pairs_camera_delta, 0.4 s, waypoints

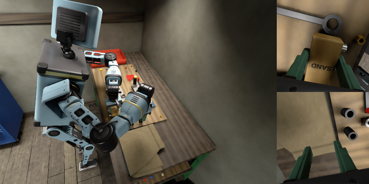R 24 149 886, -8 74 67, -34 -65 68, 41. L -186 141 1094, -9 74 66, -93 18 -32, 49. Base. Camera 903, 9 -74 -67

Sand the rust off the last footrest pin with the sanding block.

R: position x=+0 y=+0 z=+0 rotation rx=+0.2 ry=-0.8 rz=-0.3 | L: position x=-5 y=-5 z=+13 rotation rx=-0.3 ry=+0.0 rz=-0.4 grip=-10 | base forward=+0 left=+0 turn_left=+0.0
